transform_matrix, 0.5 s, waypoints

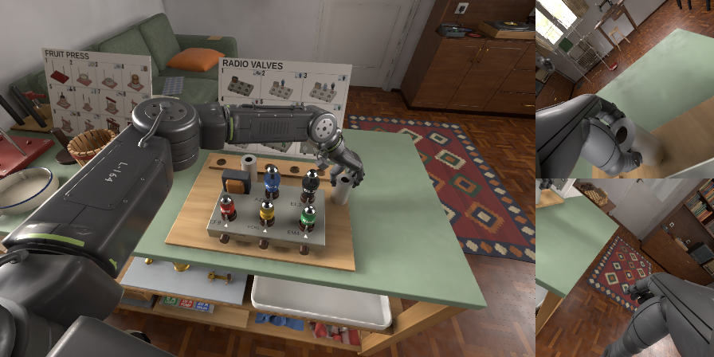R 348 -449 184, 0 0 -100, 100 0 0, 81, tips 13 -10 103, 18 89 104, 3 90 105, -11 90 102, -24 88 86. L 591 -27 81, 0 0 -100, -35 94 0, 36, tips 12 -17 104, 18 -67 105, 3 -66 106, -10 -60 102, -23 -62 92. Base. Head 19 46. Camera 129 25 535, 66 23 -72, 32 -95 0
right matrix: 0.000 1.000 -0.003 0.348 1.000 0.000 0.002 -0.449 0.002 -0.003 -1.000 0.184; gripper: 0.081; thumb: 0.013 -0.010 0.103; index: 0.018 0.089 0.104; middle: 0.003 0.090 0.105; ring: -0.011 0.090 0.102; little: -0.024 0.088 0.086
left matrix: -0.938 -0.347 -0.001 0.591 -0.347 0.938 0.002 -0.027 0.001 0.003 -1.000 0.081; gripper: 0.036; thumb: 0.012 -0.017 0.104; index: 0.018 -0.067 0.105; middle: 0.003 -0.066 0.106; ring: -0.010 -0.060 0.102; little: -0.023 -0.062 0.092
base: 0.000 0.000 0.000
head: 0.331 0.802

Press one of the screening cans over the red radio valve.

right matrix: 0.000 1.000 -0.002 0.348 1.000 0.000 0.001 -0.450 0.001 -0.002 -1.000 0.184
left matrix: -0.943 -0.333 -0.001 0.585 -0.333 0.943 0.003 -0.019 0.000 0.003 -1.000 0.169; gripper: 0.021; thumb: 0.017 -0.058 0.085; index: 0.017 -0.037 0.096; middle: 0.004 -0.048 0.101; ring: -0.010 -0.057 0.102; little: -0.023 -0.059 0.092
